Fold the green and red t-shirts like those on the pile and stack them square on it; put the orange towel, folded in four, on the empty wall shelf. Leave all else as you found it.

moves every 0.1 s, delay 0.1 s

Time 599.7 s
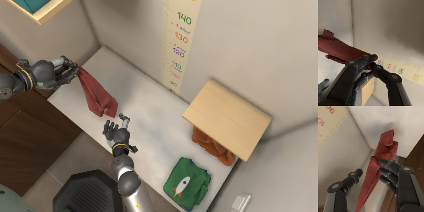C569 R461709309478551583428549450039t500471645i523528647m500527647r477527647e514674184 L430654343550559564536419546000t500505645i523506643m500488650r477505643e321606304

R481510498502513510500m500499500
R482510500501514510500i500499500r500499500
R483509503501514510500
R484509505502514510500t500501500i500499500
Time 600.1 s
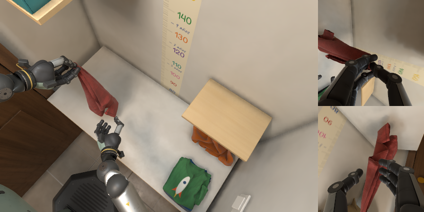C569 R454714309488547588413538468037t500471645i523527647m500527647r477527647e514678189 L430654343550559564536419546000t500505645i523506643m500488650r477505643e321606304

R485508506503514510500t500502500i500499500m500499500r500499500
R486507508503513510500i500499500e496511528
R486506511504513510500i500499500m500499500r500499500e492513531
R487506512505513510500i500499500r500499500e491516529
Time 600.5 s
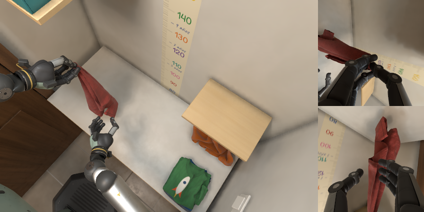C569 R448718312500542591404524488035t500473645i523526647m500526647r477526647e512683200 L430654343550559564536419546000t500505645i523506643m500488650r477505643e321606304

R487506513505513510500t500501500i500499500m500499500r500498500e489520528
R487505515504513510500i500499500r500499500e487519532
R488504516504513509500t500501500i500499500m500499500r500499500e486516532
R490503514504510508500e488509524 L499499499
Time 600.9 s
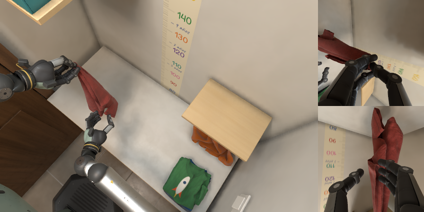C569 R443721318512537592401509509034t500474645i523525647m500525647r477525647e508691214 L430654343550559564536419546000t500505645i523506643m500488650r477505643e321606304

R493502510503507505500
R496500505502504502500
hold
hold
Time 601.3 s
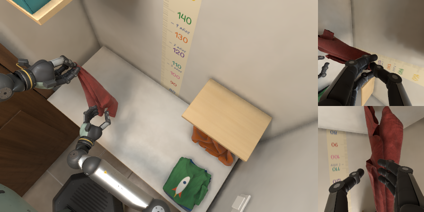C569 R440722323520534592402501521032t500474645i523524647m500525647r477524647e504693222 L430654343550559564536419546000t500505645i523506643m500488650r477505643e321606304

hold
hold
hold
R499498501
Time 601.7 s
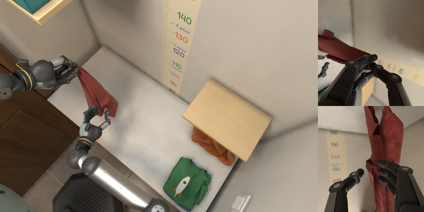C569 R440722323520534592402500521032t500474645i523524647m500525647r477524647e504693223 L430654343550559564536419546000t500505645i523506643m500488650r477505643e321606304

R497496504
R496495506
R496495508
R497496509
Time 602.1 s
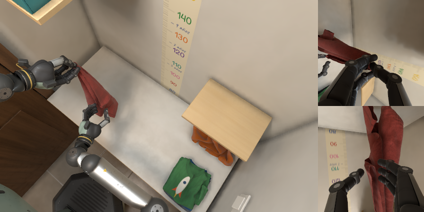C569 R439721326520534592402501521032t500474645i523524647m500525647r477524647e502697223 L430654343550559564536419546000t500505645i523506643m500488650r477505643e321606304

R498498509i500499500m500499500
R499500509
R501501509t500501500
R503501509r500499500
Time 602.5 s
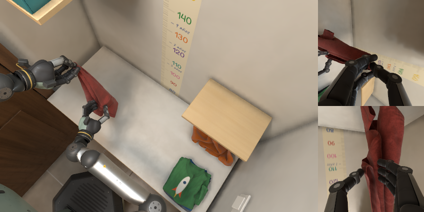C569 R439721330520534592402501521032t500474645i523524647m500524647r477524647e500699226 L430654343550559564536419546000t500505645i523506643m500488650r477505643e321606304

R503502509
R503503508
R503503505
R502501502
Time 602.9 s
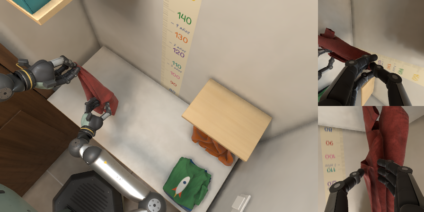C569 R440722334520534592402501521031t500475645i523524647m500524647r477523646e500696228 L430654343550559564536419546000t500505645i523506643m500488650r477505643e321606304

hold
hold
hold
hold
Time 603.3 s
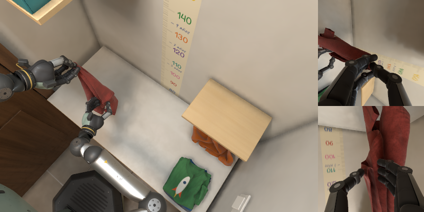C569 R441722335520534592402501521031t500475645i523524647m500524647r477523646e500695228 L430654343550559564536419546000t500505645i523506643m500488650r477505643e321606304

hold
hold
hold
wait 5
R500496501
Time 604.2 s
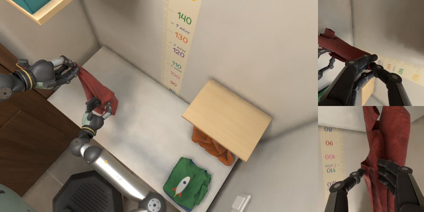C569 R441722335520534592402501521031t500475645i523524647m500524647r477523646e500696228 L430654343550559564536419546000t500505645i523506643m500488650r477505643e321606304

R501493502
R501493503
R501493503
R501495501
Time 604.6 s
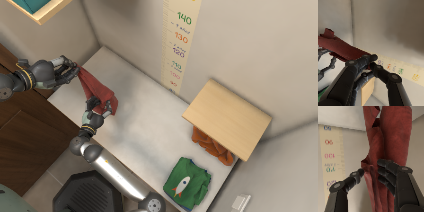C569 R441720336520534592402501521031t500475645i523524647m500524647r477523646e500698228 L430654343550559564536419546000t500505645i523506643m500488650r477505643e321606304

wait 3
Rm500499500
hold
Rt500506498i500497499m500496499r500497499
Rt500512496i500494498m500494498r500494498
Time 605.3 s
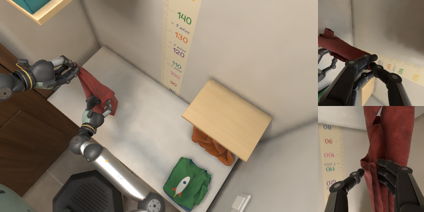C569 R442719336520534592402501521030t500475645i523523647m500523647r477523646e499699227 L430654343550559564536419546000t500505645i523506643m500488650r477505643e321606304

Rt500516495i500492498m500492498r500492498
R500499500i500493499
Rt500509497i500494499m500495499r500495499
Rt500506498i500495499m500495499r500495499
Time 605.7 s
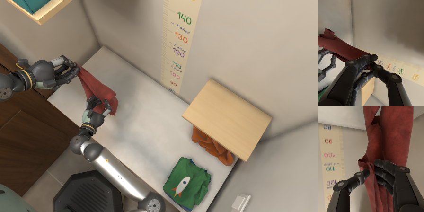C569 R442719337520534592402501521008t500489641i523516645m500515645r477516645e499699227 L430654343550559564536419546000t500505645i523506643m500488650r477505643e321606304

Rt500504499
R500499499t500503500i500497500m500496500r500496500
Rt500503500i500497500m500497500r500497500
Rt500503500i500497500m500497500r500497500
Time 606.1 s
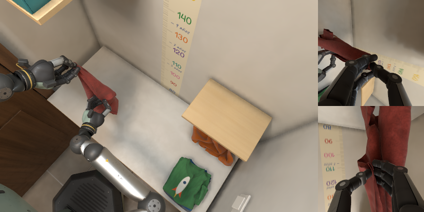C569 R442719337520534592402501521001t500493640i523511644m500512645r477511644e500698228 L430654343550559564536419546000t500505645i523506643m500488650r477505643e321606304

R500500500t500504499i500497500m500496499r500497500
Rt500504499i500497500m500495499r500497500
Rt500505499
Ri500498500m500494499r500498500
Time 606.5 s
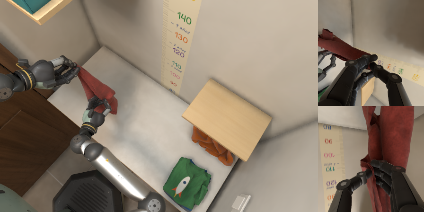C569 R442720337520534592402501521000t500494641i523508644m500512645r477508644e500698228 L430654343550559564536419546000t500505645i523506643m500488650r477505643e321606304

Rt500506498i500498500m500493498r500498500
Ri500498500r500498500
R500499499i500498500m500492498r500498500
Rt500507498i500498500r500498500
Rt500507497
Ri500498499m500491497r500498499
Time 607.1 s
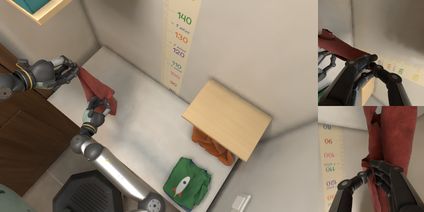C569 R442720337520534592402501521000t500495642i523505644m500512646r477505644e500698227 L430654343550559564536419546000t500505645i523506643m500488650r477505643e321606304

Rt500508496r500498499
R500498499m500490497
Ri500499500
Rr500499500
hold
Ri500499500r500499500
Rm500489496
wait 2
Rr500499500
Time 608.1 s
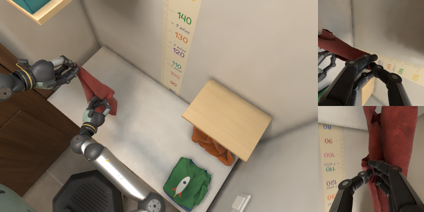C569 R442719337520534592402501521000t500496642i523502644m500512647r477503644e500698227 L430654343550559564536419546000t500505645i523506643m500488650r477505643e321606304

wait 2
R503496494498499498500 L498499498
R507493488496498496500 L497500497
R510490484495497493500 L497500496499500501500
R513488482494496492500 L496500495
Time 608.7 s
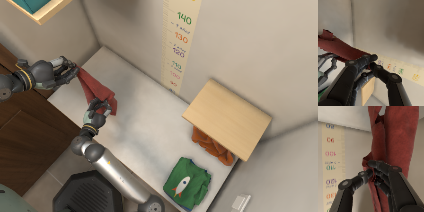C569 R444718334519537591402505519000t500496642i523502644m500512647r477502644e499703225 L429654343550559563536419546000t500505645i523506643m500488650r477505643e320606304

R514487481493496491500 L496500495499500501500
R514487480492496490500e492495515 L496501495
R513485481492496490500e510455514 L496501495499500501500
R514484481492497490500e522427506 L495501494
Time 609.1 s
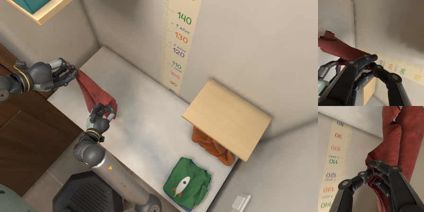C569 R450712326518543588403520510000t500496642i523502644m500512647r477502644e496708226 L428655341549561562538421548000t500505645i523506643m500488650r477505643e320606304

R515485480491497489500e520424498 L496501493499500501500
R515485478490496489500e515433490 L496501493
R515483477490496489500e510440485 L497502493499500501500
R515482477490495489500e507446481 L497503493e501498498
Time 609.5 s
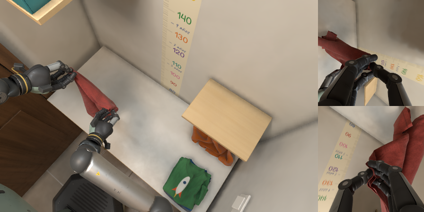C569 R457706317522551583407537502000t500496642i523502644m500512647r477502644e505678225 L426656339548562562539422549000t500505645i523506643m500488650r477505643e319606303

R514481478490495489500e504454480 L497504492499500501500
R513481478490495489500e501459479 L497505492498500501500
R513479479491495488500e499458478 L498503492
R513481480491495488500e497462477 L498505491499500501500
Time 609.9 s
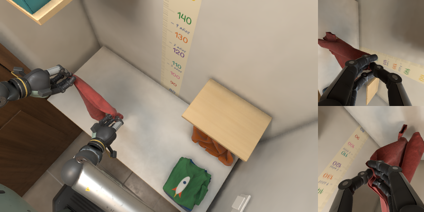C569 R464698307525559577415551489000t500496642i523502644m500512647r477502644e507656216 L425658336547564560540423551000t500505645i523506643m500488650r477505643e319605302

R513479479490495489500e495464476 L498505491499500501500
R511479479490495489500e493465476 L499506491499500501500
R511479480491495488500e491465476 L499506491499500501500
R511478481491495488500e489468477 L499507490498500501500
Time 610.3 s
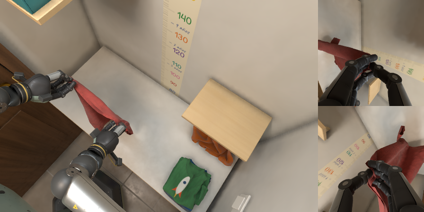C569 R470689298530564571427563474000t500496642i523502644m500512647r477502644e505640205 L425661332546566559541425552000t500505645i523506643m500488650r477505643e320605302

R511477481490496489500e487469477 L500507490
R511477481490496489500e485470477 L501508489499500501500
R510477482491495488500e483471477 L501508489499500501500
R509477482491495488500e482473478 L501508489499500501500
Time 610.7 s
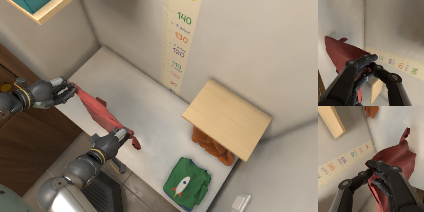C569 R475680290537568563440569460000t500496642i523502644m500512647r477502644e499626194 L426665328545568558542426553000t500505645i523506643m500488650r477505643e322604302

R508476482491495488500e480474479 L502508488499500501500
R507479485492496490500e481478482 L502507490499500501500
R505484489494497493500e483483487 L501506492
R502491494496499496500e489489493 L500504495
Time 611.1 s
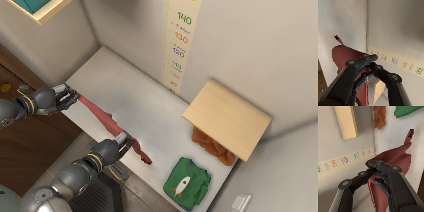C569 R479671283543569558455572447000t500496642i523502644m500512647r477502644e491615184 L427668324544569557543428554000t500504645i523506643m500488650r477505643e325603301

hold
hold
hold
hold
